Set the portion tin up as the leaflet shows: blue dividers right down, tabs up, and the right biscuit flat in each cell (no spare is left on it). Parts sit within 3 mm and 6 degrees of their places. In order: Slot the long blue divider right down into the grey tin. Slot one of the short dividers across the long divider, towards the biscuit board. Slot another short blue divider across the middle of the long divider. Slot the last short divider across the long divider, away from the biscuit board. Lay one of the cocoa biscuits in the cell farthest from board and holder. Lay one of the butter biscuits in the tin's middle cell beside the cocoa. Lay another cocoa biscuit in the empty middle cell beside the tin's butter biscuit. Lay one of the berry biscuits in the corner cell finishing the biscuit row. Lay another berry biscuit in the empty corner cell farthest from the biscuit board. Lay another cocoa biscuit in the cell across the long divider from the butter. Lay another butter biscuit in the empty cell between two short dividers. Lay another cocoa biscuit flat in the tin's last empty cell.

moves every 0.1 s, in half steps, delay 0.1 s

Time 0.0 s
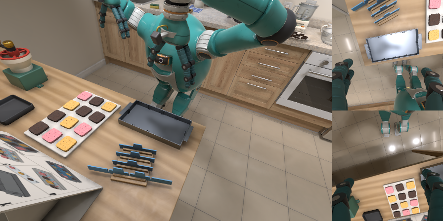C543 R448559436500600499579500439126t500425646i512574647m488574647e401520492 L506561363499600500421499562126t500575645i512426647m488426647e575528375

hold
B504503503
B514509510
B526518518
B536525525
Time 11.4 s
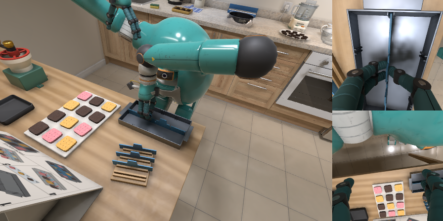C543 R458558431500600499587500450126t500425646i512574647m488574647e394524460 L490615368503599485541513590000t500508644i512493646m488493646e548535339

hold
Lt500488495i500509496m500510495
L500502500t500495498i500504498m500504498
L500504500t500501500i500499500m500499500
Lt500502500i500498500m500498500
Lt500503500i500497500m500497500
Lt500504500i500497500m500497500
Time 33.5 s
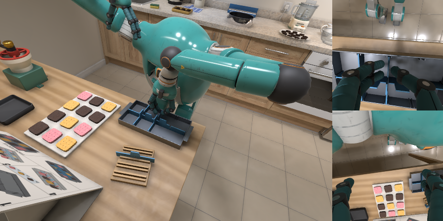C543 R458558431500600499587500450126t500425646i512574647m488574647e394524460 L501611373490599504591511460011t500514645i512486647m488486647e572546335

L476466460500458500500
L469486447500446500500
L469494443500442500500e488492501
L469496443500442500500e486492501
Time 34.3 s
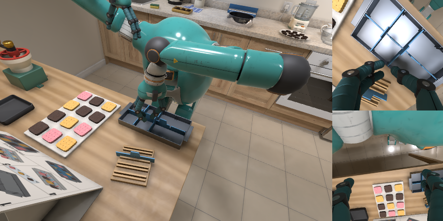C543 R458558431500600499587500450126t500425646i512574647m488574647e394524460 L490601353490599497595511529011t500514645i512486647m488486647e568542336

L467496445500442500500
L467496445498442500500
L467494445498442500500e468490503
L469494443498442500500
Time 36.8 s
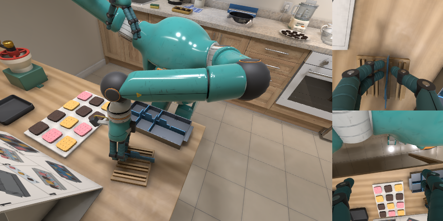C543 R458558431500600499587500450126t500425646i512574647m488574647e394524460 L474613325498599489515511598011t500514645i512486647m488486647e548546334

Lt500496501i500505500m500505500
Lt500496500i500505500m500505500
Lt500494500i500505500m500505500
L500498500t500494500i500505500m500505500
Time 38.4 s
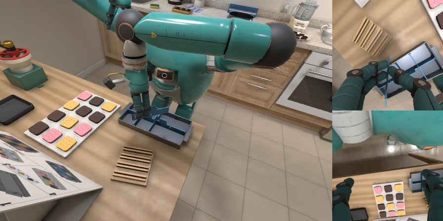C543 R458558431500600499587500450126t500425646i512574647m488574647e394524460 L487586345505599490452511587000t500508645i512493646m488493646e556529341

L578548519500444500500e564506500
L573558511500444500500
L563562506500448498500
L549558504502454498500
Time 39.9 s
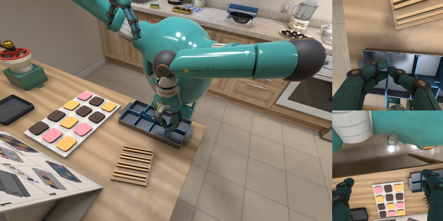C543 R458558431500600499587500450126t500425646i512574647m488574647e394524460 L508607349510600498409510541000t500508645i512493646m488493646e575535340

L498510500504498502500
L500512500
L500510500
L500510500
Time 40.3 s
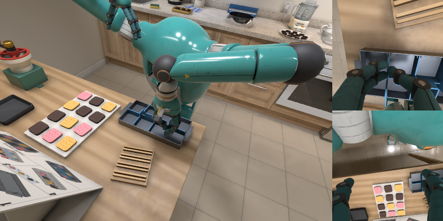C543 R458558431500600499587500450126t500425646i512574647m488574647e394524460 L508609349509600501409508540000t500508645i512493646m488493646e575536339

L500510500
L500510500
L500510500
L500510500
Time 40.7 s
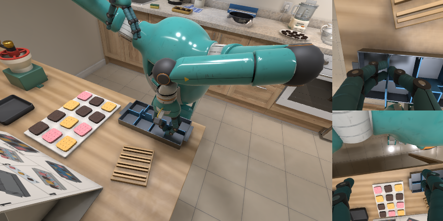C543 R458558431500600499587500450126t500425646i512574647m488574647e394524460 L508612349509600501409508540000t500508645i512493646m488493646e575537339

L500510500
L500512500
L500512500
L500510500
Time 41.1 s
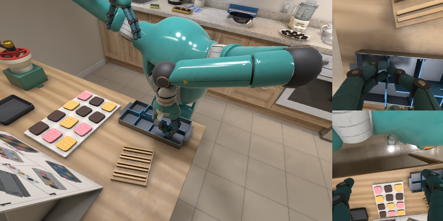C543 R458558431500600499587500450126t500425646i512574647m488574647e394524460 L508614349509600501409508540000t500508645i512493646m488493646e574538338

L500508502
L500508502e498494502
L500506500e498494502
hold
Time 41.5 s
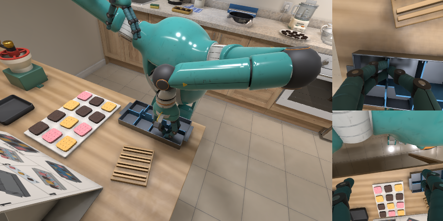C543 R458558431500600499587500450126t500425646i512574647m488574647e394524460 L508616349509600501409508540000t500508645i512493646m488493646e574538338

hold
hold
L500500500
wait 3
R497508488500508500500t500506500i500494500m500494500 L500502500t500492496i500506498m500507497
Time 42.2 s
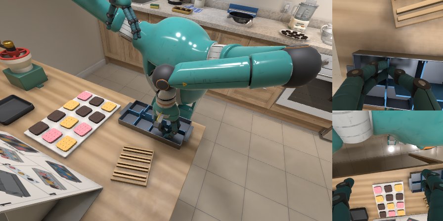C543 R458558431500600499587500450126t500425646i512574647m488574647e394524460 L508616349509600501409508540000t500508645i512493646m488493646e574538338

R491518473500518500500t500512500i500488500m500488500 L500504500t500499500i500501500m500501500
R486534453500530500500t500511500i500489500m500489500 Lt500501500i500499500m500499500
R482544435500540500500t500509499i500490499m500490499 L502502500t500502500i500498500m500498500
R477554424500548500500t500507500i500489500m500489500 L502488500t500503500i500497500m500497500
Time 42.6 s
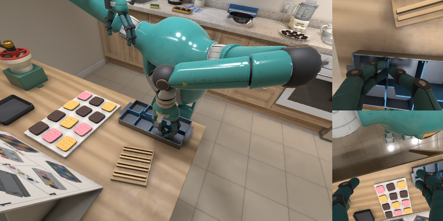C543 R456563423500600499577500436108t500437646i512562647m488562647e393525458 L508616349509600501409508540001t500509645i512492646m488492646e574538338

R474558416498554500500t500506500i500489500m500489500e495516472 L502468498t500503500i500496500m500497500
R474560414498556500500t500506500i500488500m500488500e499514470 L509442491m500497500
R474560414498556500500t500507500i500489500m500489500 L522428482t500502500i500497500m500497500
R474562412498556500500t500507500i500489500m500489500 L551440463t500502500
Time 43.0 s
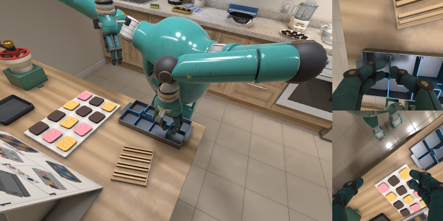C543 R451575405500600500547500412086t500445646i512548647m488548647e392529451 L510607348509600501409507541007t500513645i512488646m488488646e576536340

R476560412498556500500t500508500i500489500m500489500 L575462445498500498500m500498500
R476560412498558502500t500509500i500495500m500495500 L588472436i500499500
R474560412498558502500t500509500i500495500m500495500e510516455 L590474435498500498500
R474560412496556500500t500509500 L590474435t500501500
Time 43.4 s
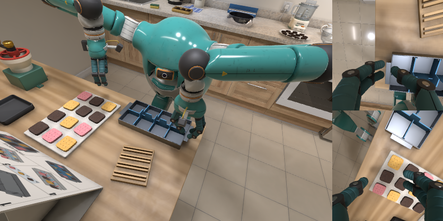C543 R445588387500600500506500400066t500455646i512538647m488538647e393534441 L526599336509600500409508540011t500514645i512487646m488486646e592538344

R474558414496556500500t500499500 L590474435496502498500
R477556422498552500500t500507499i500492499m500492499 L590474435
R482552435498544500500t500504500i500499500m500499500 L591474437
R488544461498534500500t500510499i500494499m500494499 L590474435498500498500
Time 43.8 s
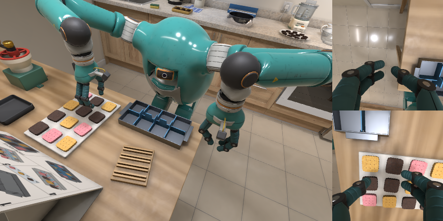C543 R440601369500600500467499405054t500461646i512532646m488532646e395539431 L545593323509600499409509541012t500515645i512486646m488486646e606543351

R494532482498522500500t500501500i500503500m500503500 L589476438496500498500
R499518494498512500500 L581478442
L572478449
R500500500 L553484461498500498500
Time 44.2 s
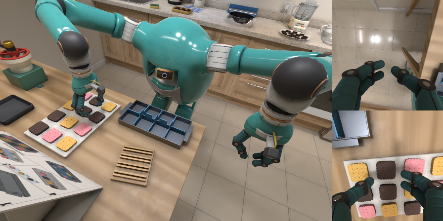C543 R439607365500600499454499411052t500465645i512534646m488534646e396542427 L563588310509600497409509541012t500515645i512486646m488486646e614547356

L534490475
L517496488
hold
L500500500
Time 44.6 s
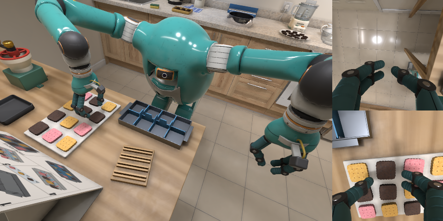C543 R439606365500600498454498411053t500464645i512534646m488534646e396542427 L570586305510599497409510541012t500515645i512486646m488486646e615548357

hold
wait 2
R506510501500502500500e504492500
R510522503500504502500e505498493
R510530503
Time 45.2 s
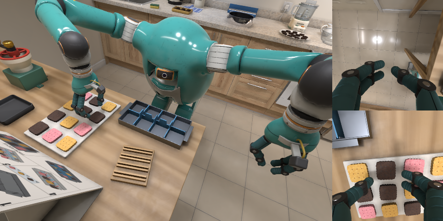C543 R440607365500600498453498411053t500464645i512534646m488534646e396541427 L570586305510599496409510541012t500515645i512486646m488486646e615548357

R504532502500502500500
R500528500
R500522500
R500514502
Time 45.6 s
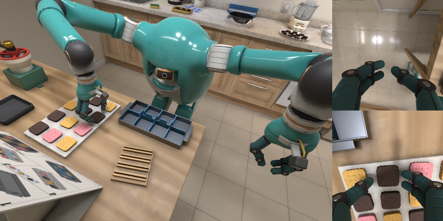C543 R441613366499600499452498412053t500464645i512534646m488534646e396544426 L570586305510599496409510541012t500515645i512486646m488486646e615548357

hold
hold
hold
R500502498
R500504498
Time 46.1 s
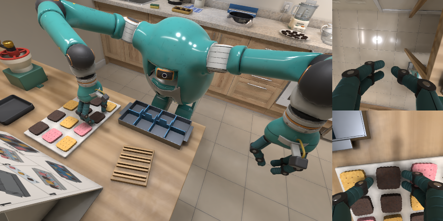C543 R441615366499600498452498412053t500464645i512534646m488534646e396545426 L570586305510599496409510541012t500515645i512486646m488486646e615548357

R500508500
R500508500
R500508500
R500500500
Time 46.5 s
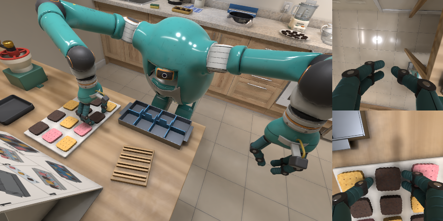C543 R441616366499600499452498412053t500464645i512534646m488534646e396545425 L570586305510599496409510541012t500515645i512486646m488486646e615548357

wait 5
R500502500t500502500i500499500m500499500
Rt500505500i500495500m500495500
hold
R500500500t500505500i500495500m500495500
R500488500t500501500i500500501m500500501
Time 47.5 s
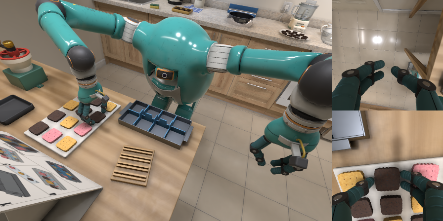C543 R441616366499600499452498412048t500466646i512531646m488531646e396545425 L570586305510599496409510541012t500515645i512486646m488486646e615548357

R504470498t500504500i500498500m500498500
R518456496t500507499i500495499m500495499
R538452497t500509498i500492498m500492498
R568460496
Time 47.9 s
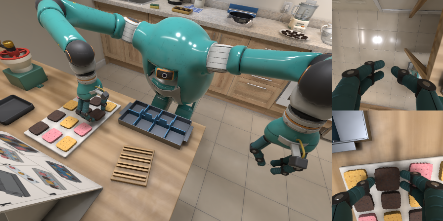C543 R442611366499600498452498412047t500467646i512531647m488531647e397543425 L570586305510599496409510541012t500515645i512486646m488486646e615548357

R592474494500498500500t500510498i500492499m500492499e548476457
R604486494500496500500e558482449
R604494494e562486448
R604498494500498500500i500492498m500492498e568486450
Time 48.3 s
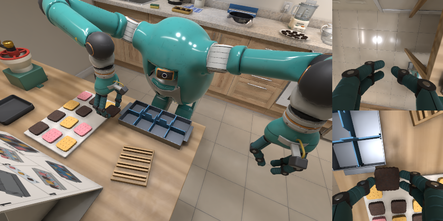C543 R460605365499600498453498412045t500468646i512530647m488530647e406539417 L570586305510599496409510541012t500515645i512486646m488486646e615548357

R606500492500496500500
R606500492
R604500494500498498500
R604498494500496498500e583496462
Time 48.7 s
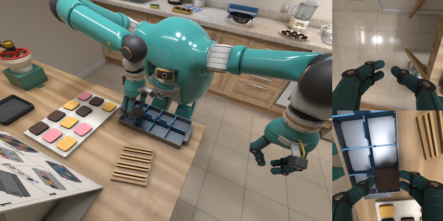C543 R483605363498600499455498411045t500468646i512530647m488530647e422537406 L570586305510599496409510541012t500515645i512486646m488486646e615548357

R604498494e587494468
R606500494498498500500
R604500492498498500500
R592500494500496498500
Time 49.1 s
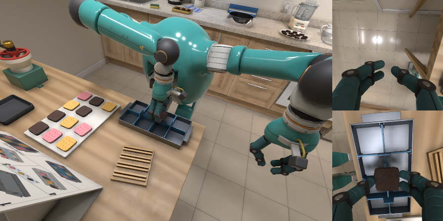C543 R505605362499600499457499410045t500468646i512530647m488530647e441536399 L570586305510599496409510541012t500515645i512486646m488486646e615548357

R576504495
R550512497
R524518500498498500500
R508514499
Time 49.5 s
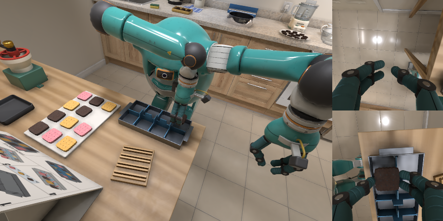C543 R522606361499600499458499409045t500468646i512530647m488530647e455539395 L570586305510599496409510541012t500515645i512486646m488486646e615548357

hold
hold
hold
R502510504
R507518507e504500500
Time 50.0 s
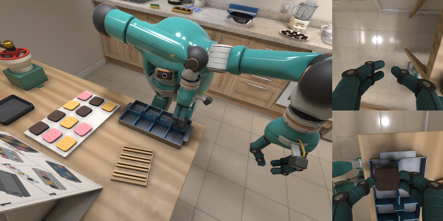C543 R523607361499600499459498409045t500468646i512530647m488530647e456540395 L570586305510599496409510541012t500515645i512486646m488486646e615548357

R507524507
R504522504
R500516500
hold
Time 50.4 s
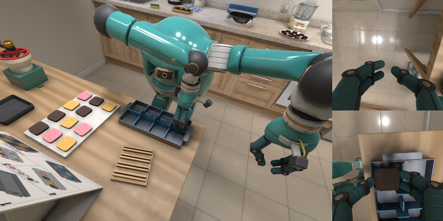C543 R524612362499600499459499409045t500468646i512530647m488530647e457541394 L570586305510599496409510541012t500515645i512486646m488486646e615547357

hold
hold
Rt500492500i500506500m500506500
Rt500491501i500507501m500507501
Rt500490501i500507501m500507501
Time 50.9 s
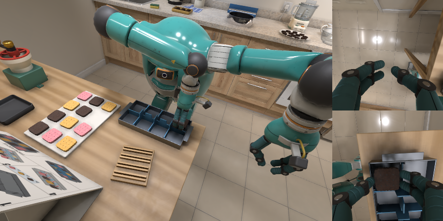C543 R524613362499600499459498409050t500465646i512532647m488532647e457541394 L570586305510599496409510541012t500515645i512486646m488486646e615547357

Rt500493500i500506500m500506500
Rt500499499
hold
Rt500502500
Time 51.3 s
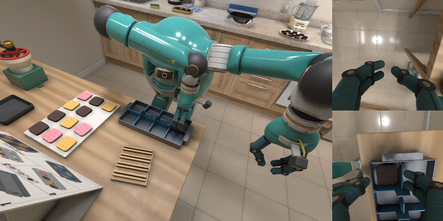C543 R524612362499600499459498409064t500458646i512539647m488539647e457541394 L570586305510599496409510541012t500515645i512486646m488486646e615547357

hold
Rt500501500
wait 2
R500484500t500504500i500496500m500496500
R496468502t500503500i500498500m500498500
R476460506t500506499i500495499m500495499
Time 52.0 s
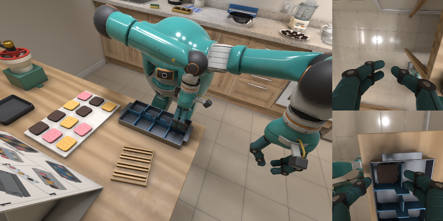C543 R524610362499600499459498409060t500461646i512538647m488538647e457541394 L570586305510599496409510541012t500515645i512486646m488486646e615547357

R451464513t500502500i500499500m500499500
R423478519t500505500i500496500m500496500e424476521
R402494527500502500500t500499500i500499500m500499500e404482527
R392502530t500499500e396492532
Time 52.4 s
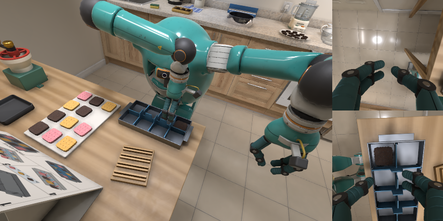C543 R511604365499600498459498409052t500466646i512535647m488535647e447536397 L570586305510599496409510541012t500515645i512486646m488486646e615548357

R392504528502502500500e399496537
R392504528e404498545
R392502528e406500551
R392502530e409506557
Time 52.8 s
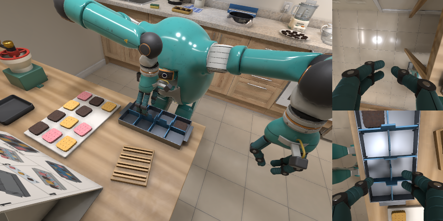C543 R488605372500600498458498409053t500464645i512535646m488535646e425534406 L570586305510599496409510541012t500515645i512486646m488486646e615548357

R392500528502502500500e413508562
R392504528e420510568
R394502528
R404504527
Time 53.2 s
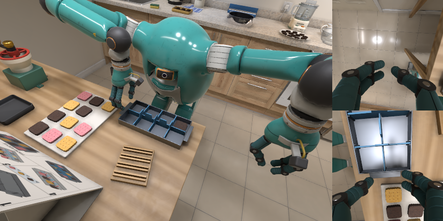C543 R465605378500600498457499410053t500464645i512535646m488535646e406536419 L570586305510599496409510541012t500515645i512486646m488486646e615548357

R418506522500502502500
R447516513
R476524506
R494518501
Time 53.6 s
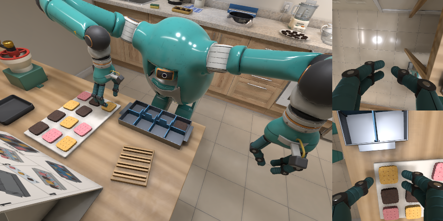C543 R450608381500600498456498410053t500464645i512535646m488535646e395539432 L570586305510599496409510541012t500515645i512486646m488486646e615548357

hold
hold
hold
R500510500500498500500
R500520500500494500500
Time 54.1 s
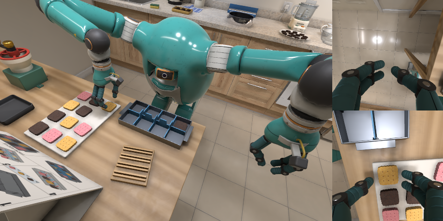C543 R449609381499600498456498410053t500464645i512535646m488535646e394540432 L570586305510599496409510541012t500515645i512486646m488486646e615548357

R498526500500494500500
R498528502
R500526502500498500500
R502520500
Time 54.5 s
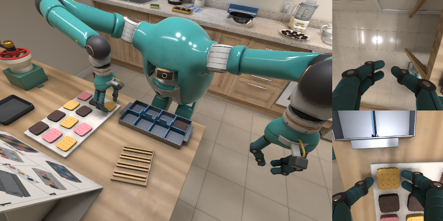C543 R449615382499600498459498409053t500464645i512535646m488535646e394543431 L570586305510599496409510541012t500515645i512486646m488486646e615548357

hold
R500504500
Re502496500
hold
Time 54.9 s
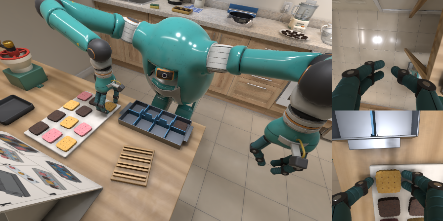C543 R449617382499600498460498409053t500464645i512534646m488534646e393544430 L570586305510599496409510541012t500515645i512486646m488486646e615548357

Ri500501501m500501501
Rt500504500i500496501m500496501
Rt500505500m500495500
R498504500t500505500i500495500m500495500
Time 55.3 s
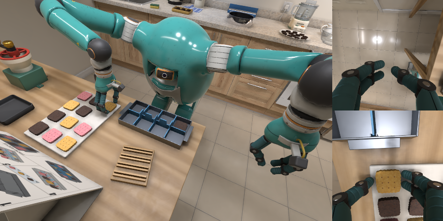C543 R449617381499600498460498409051t500466645i512534647m488534647e394543430 L570586305510599496409510541012t500515645i512486646m488486646e615548357

Rt500501500i500494500m500495500
R498502500m500500499
R500488500i500494500
R502470500502498500500t500504499i500498499m500498499
